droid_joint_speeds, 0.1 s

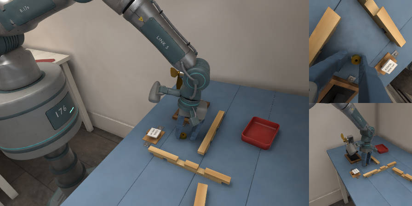R joints -1 66 75 -1 52 -94, 626 9 818, -24 -2 -97, -97 -10 24, 34. Torso joints 278. Base. Camera 733 -509 1340, -28 77 -58, 96 25 -12

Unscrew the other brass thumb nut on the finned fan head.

[-0.02, -0.24, 0.19, 0.00, -0.02, 0.02, 0.62, 0.000, 0.000, 0.000, 0.00]
